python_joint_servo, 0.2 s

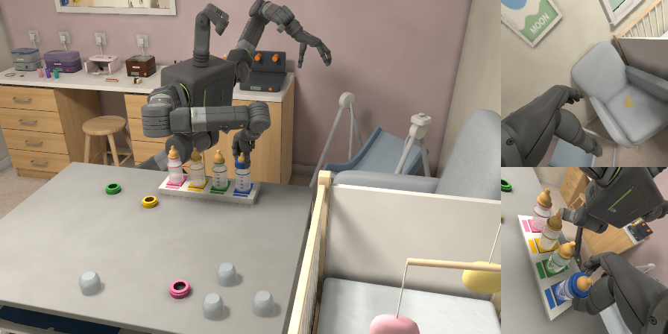R joints 115 52 -103 94 135 -99 -104, 411 -243 141, 1 0 -100, -84 54 -1, 54, tips 15 13 124, 24 81 125, 6 82 125, -10 41 66, -21 40 59. L joints 19 129 26 126 102 -67 63, 401 288 346, 17 4 -98, -96 -20 -17, 96, tips 15 12 123, 21 -106 124, 4 -106 125, -13 -107 122, -28 -104 102. Torso joints 189. Base. Camera 1198 -1352 848, -50 73 -47, 83 56 -2
right.servo_j([2.015, 0.907, -1.805, 1.644, 2.365, -1.727, -1.812])
right.gripper.move(0.054)
right.move_thumb(0.015, 0.013, 0.124)
right.move_index(0.024, 0.081, 0.125)
right.move_middle(0.006, 0.082, 0.125)
right.move_ring(-0.010, 0.041, 0.066)
right.move_little(-0.021, 0.040, 0.059)
left.servo_j([0.327, 2.253, 0.461, 2.201, 1.775, -1.164, 1.103])
left.gripper.move(0.096)
left.move_thumb(0.015, 0.012, 0.123)
left.move_index(0.021, -0.106, 0.124)
left.move_middle(0.004, -0.106, 0.125)
left.move_ring(-0.013, -0.107, 0.122)
left.move_little(-0.028, -0.104, 0.102)
torso.move(0.189)
base.move(0.000, 0.000, 0.000)

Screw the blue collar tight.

right.servo_j([2.006, 0.908, -1.804, 1.641, 2.367, -1.725, -1.819])
right.gripper.move(0.046)
right.move_thumb(0.015, 0.017, 0.124)
right.move_index(0.024, 0.076, 0.125)
right.move_middle(0.006, 0.078, 0.125)
